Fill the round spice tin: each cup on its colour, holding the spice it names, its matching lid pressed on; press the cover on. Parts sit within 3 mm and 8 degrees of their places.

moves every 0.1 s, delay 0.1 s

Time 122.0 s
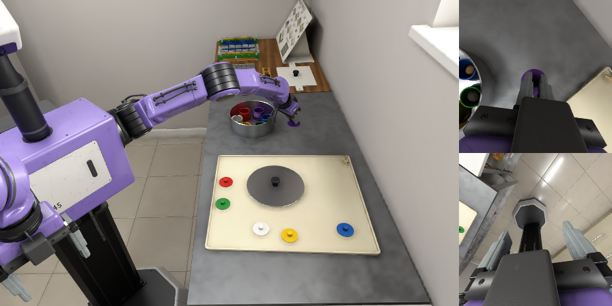C539 R418622322500600500432500426094e336577305 L556686524542585532561500421014e489599445

L461500555500501500500
L462500555500501500500
L462500555e492500541
L462500555500501500500e491504540
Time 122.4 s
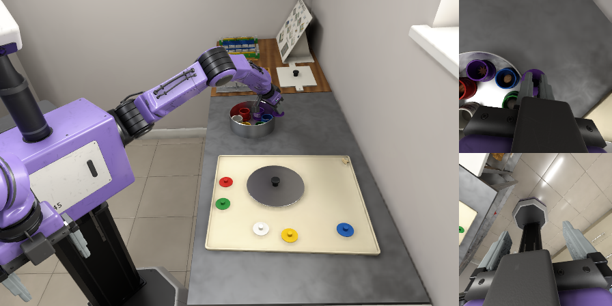C539 R418622322500600500432500426094e336577305 L542686543543585531560500420014e486595461

L463500554e491507538
L467500548501501500500e491508535
L472500540e492508529
L480500529e494507520
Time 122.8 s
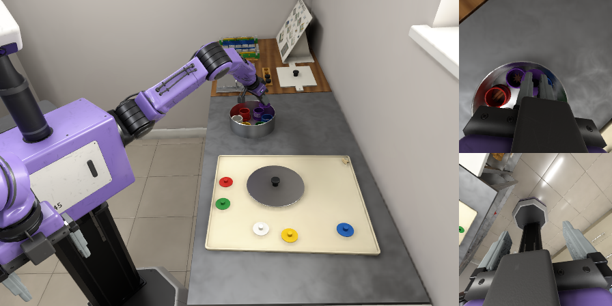C539 R418622323500600500432500426094e336578305 L529686562543585531559500419014e483597475

L487500518500500500500e496505513
Le499503506
L498499503
hold
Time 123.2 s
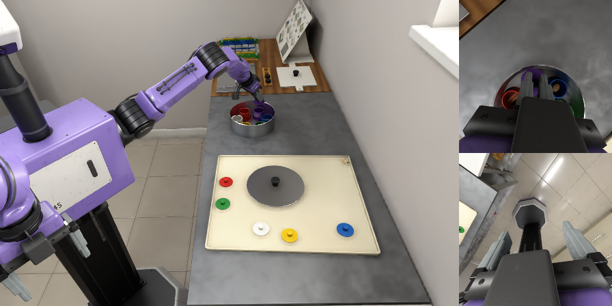C539 R418622322500600500432500426094e336578305 L525686568543585531558500419014e481599480

hold
hold
L500512500
L500524500
L499529500
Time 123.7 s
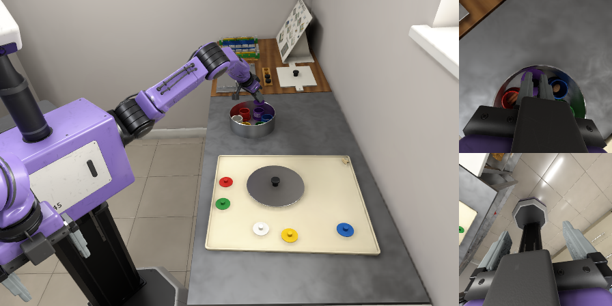C539 R418622322500600500432500426094e336577305 L525688568543585531558500419014e481599481

L499526500
L499520500
L500515500
L500511500
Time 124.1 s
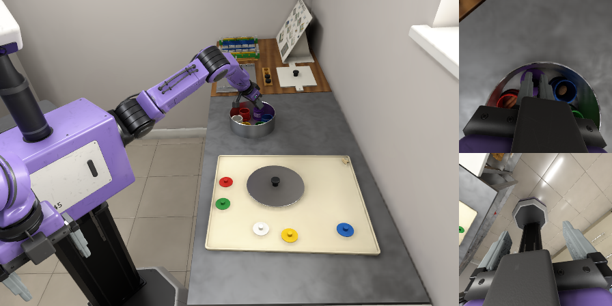C539 R418622323500600500432500426094e336577305 L525697568543585531558500419014e481603484

L500510500
L500510500
L500510500
hold
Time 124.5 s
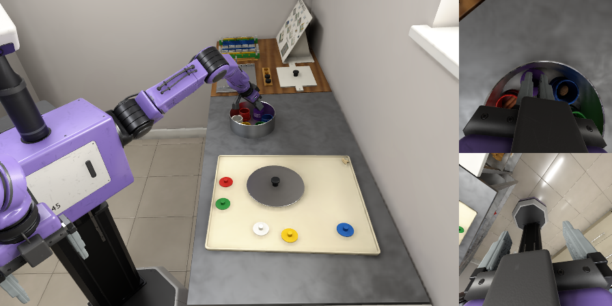C539 R417622322500600500432500426094e336577305 L525698568544584532558501419014e481605485

hold
L500504500
L500500500498500501510
L500499500
hold
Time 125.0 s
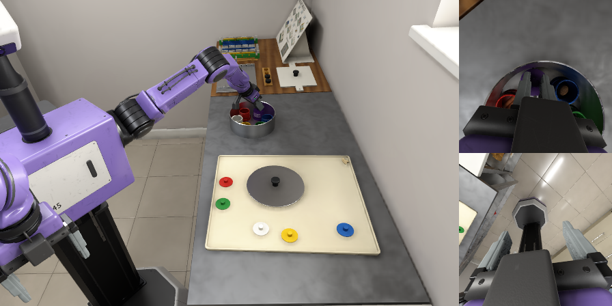C539 R418622322500600500432500426094e336578305 L525698568543585531558500419024e481604485

hold
L499495499
L500483500
L503471498500501499500
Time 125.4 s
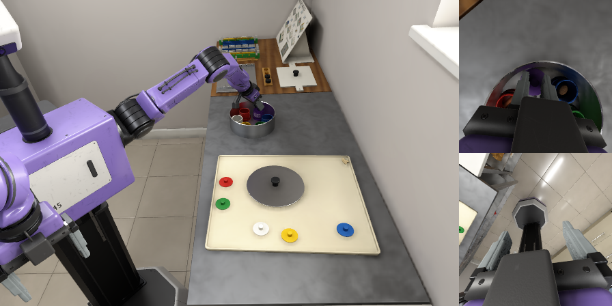C539 R418622322500600500432500426094e336577305 L525697568543585531558500419024e481604484

L514467486501503499500
L525473471501505499500e505482474
L536484458501507499500e507487472
L542495452501508498518e508492473
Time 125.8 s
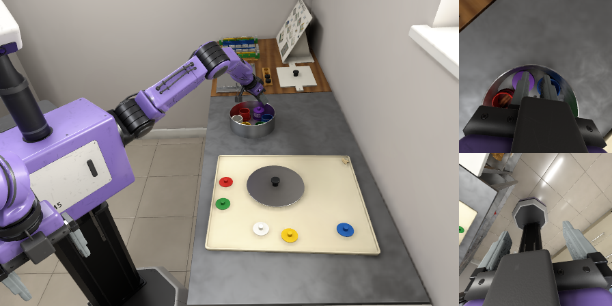C539 R418622323500600500432500426094e336577305 L530687562545584530555500416024e481598479

L546502450501509498500
L546505449501509498500
L546506449501510498500
L545506449501509498500
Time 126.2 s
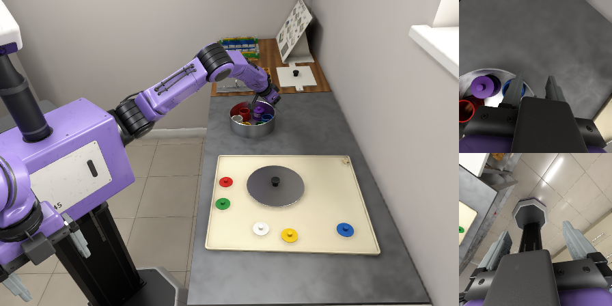C539 R418622322500600500432500426094e336577305 L547687545550583526546500411042e484596470

L545507449500509498500e508507480
L545508449500509498500e509510480
L545509449500509498500e509513481
L545510449501509497500e509514483
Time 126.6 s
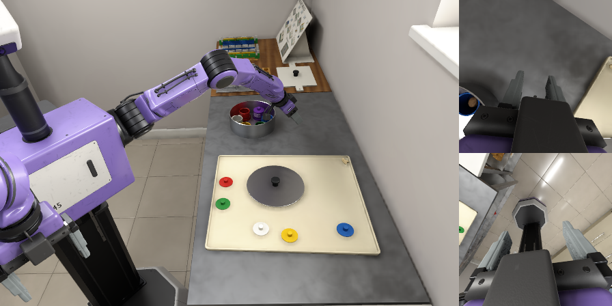C539 R418622322500600500432500426094e336577305 L563690526555581521536500407042e487598463

L544511449501509497500e509517484
L544511449501509497500e510521484
L544512449500509498500e510526484
L544512450500509498500e509530484
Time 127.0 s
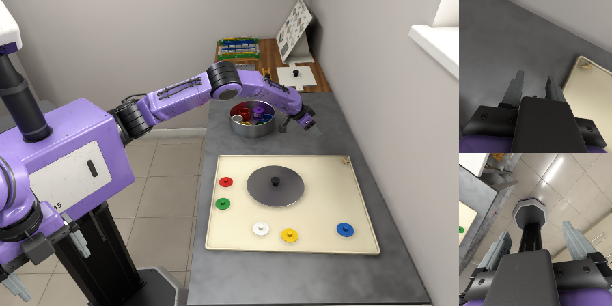C539 R418622322500600500432500426094e336577305 L579694508559579516525500403042e490604456

L544512450500509498500e509534487
L543512451500509497500e507538487
L538511456500508497500e505537491
L532509463500507498500
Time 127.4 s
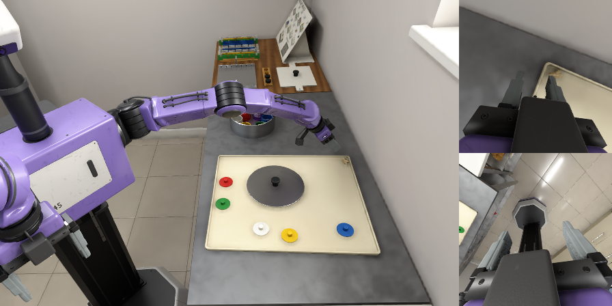C539 R418622322500600500432500426094e336578305 L594698491562578509515500401042e494616451

L523506474
L514504484500503499500
L507501493
hold
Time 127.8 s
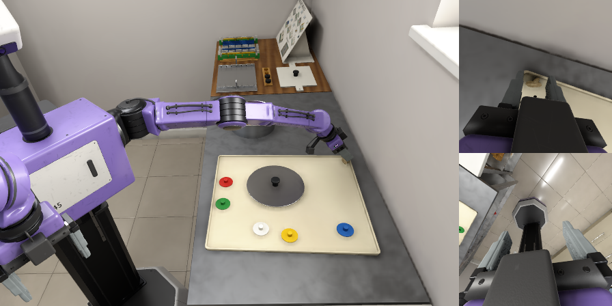C539 R418622322500600500432500426094e336577305 L602701482564577506509500400042e494627450

hold
hold
L500500499
L500502500
L500505500
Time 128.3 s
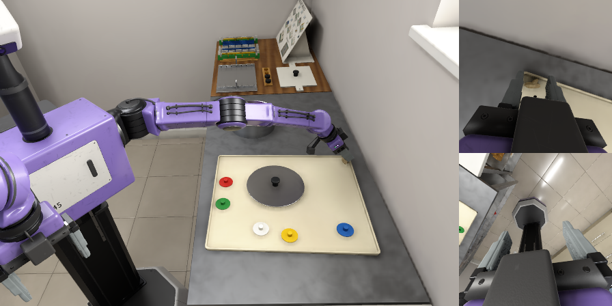C539 R418622322500600500432500426094e336577305 L603701481564577506509500400042e494628450

L500506500
L500507500
L500507500
L500507500
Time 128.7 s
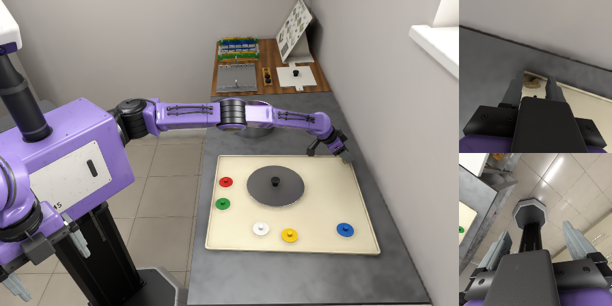C539 R418622322500600500432500426094e336577305 L603703481564577506509500400042e494629451

L500506499
L499505498
L500503496
L500502494
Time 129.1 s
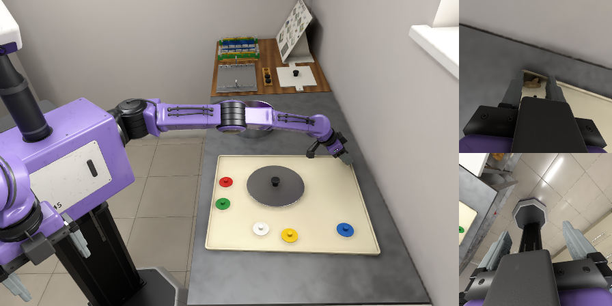C539 R418622322500600500432500426094e336577305 L603705481564577506509500400042e494631451

L500501494
L500501496
hold
L500502501
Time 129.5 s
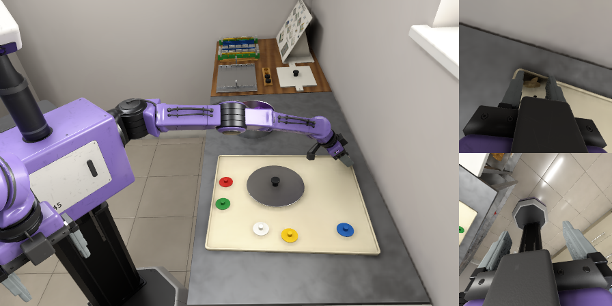C539 R418622322500600500432500426094e336577305 L603706479564577506509500400042e494631450

L500503502
L500505502
L500505501
hold
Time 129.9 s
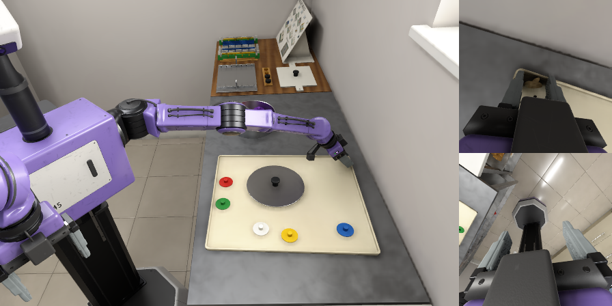C539 R418622322500600500432500426094e336577305 L603707480564577506509500400042e494633451

hold
hold
L499501500
L498501500500500500497
hold
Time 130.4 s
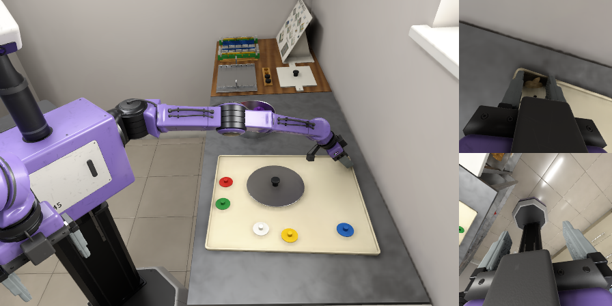C539 R418622322500600500432500426094e336577305 L603708480564577506509500400042e494633451

L499501499500500500497
hold
L500501499500500500497
hold
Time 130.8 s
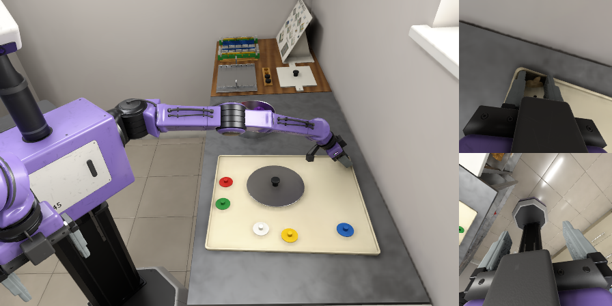C539 R418622322500600500432500426094e336577305 L602708480564576506509500400034e494633451

L500501500500500500497
hold
L500501500500500501497
L500501500500500501497
L500501500500500500497
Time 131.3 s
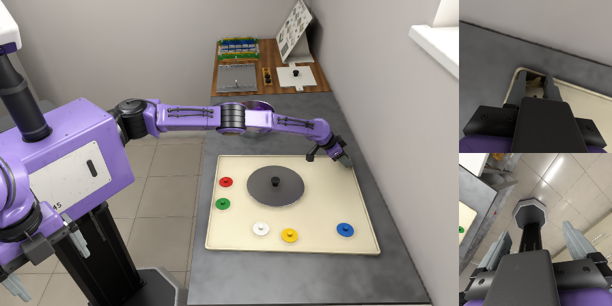C539 R418622322500600500432500426094e336577305 L602708480564576506509500400033e494633451

L500500500500500500497
L500500500500500500497
L500501500500501500497
L500501500500500500497
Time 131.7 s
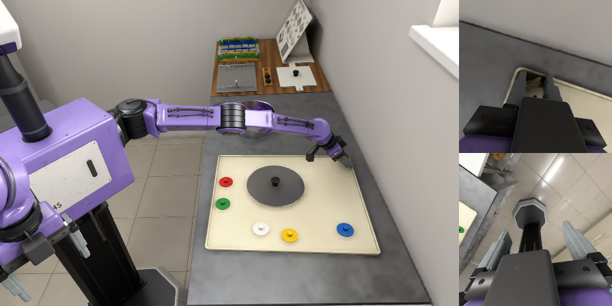C539 R418622322500600500432500426094e336577305 L602708480564576506509500400033e494633451

L500498500500500500497
L500485500
L499469501
L492455505500500501500
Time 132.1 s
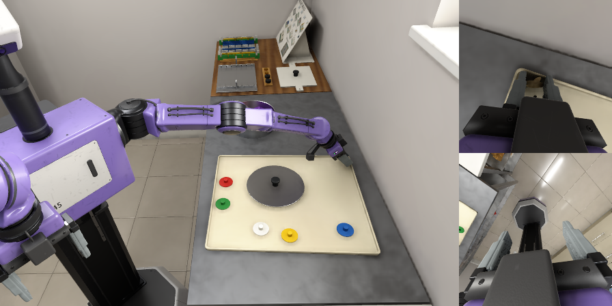C539 R418622322500600500432500426094e336577305 L603705480564576506509500400033e494631450

L482449512e496445491
L467458524500501502500e491441498
L455473533500501503500e488444507
L447489539500502504500e485450517
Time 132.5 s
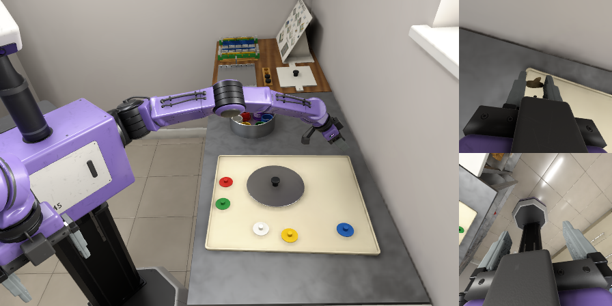C539 R418622322500600500432500426094e336578305 L595689485564577505508500400033e493613448

L444497540499502504500e484458523
L443501541499502504500e484465526
L442502540500501504500e483470526
L442502540500501504500e483475525
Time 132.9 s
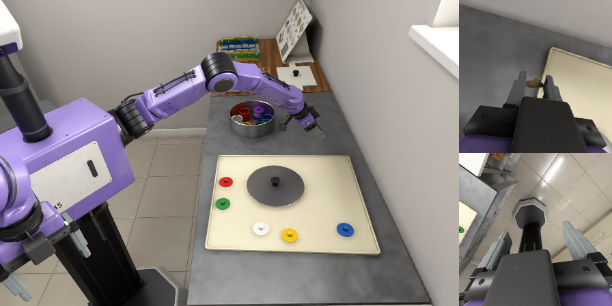C539 R418622323500600500432500426094e336578305 L576687499560580503505500400033e488597455

L443502540500502504500e484480524
L443501541500502504500e485483523
L443501542500502504500e486486522
L443501542500501504500e486489521
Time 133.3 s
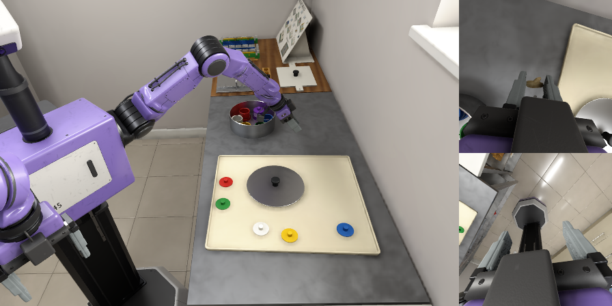C539 R418622322500600500432500426094e336577305 L556688513557582502503500400033e482589464

L443501541500501504500e487492520
L443501541500501504500e489495520
L443501541500502503500e491499519
L444501541500502503500e497505515
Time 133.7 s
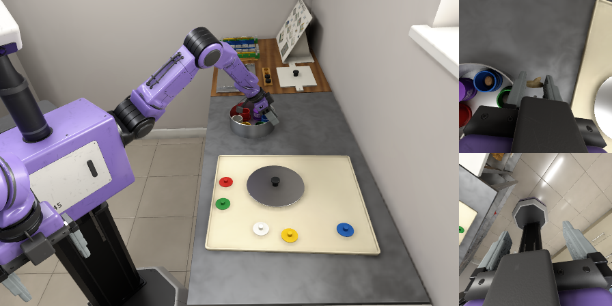C539 R418622322500600500432500426094e336577305 L536688527553585501502500400033e477585471

L443502540500502504500e498508515
L444501540500501504500e501511514
L445501539500501504500e502514517
L451500536500501503500e500513517
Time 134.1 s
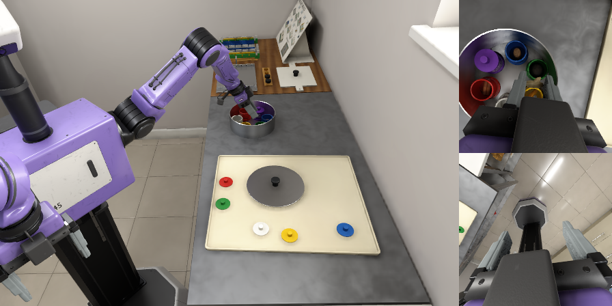C539 R418622322500600500432500426094e336578305 L515688542550587499499500400033e475587477

L459500530501502502500e497511518
L470500521500501502500e498509513
L481500513e501508507
L491500507500500501500
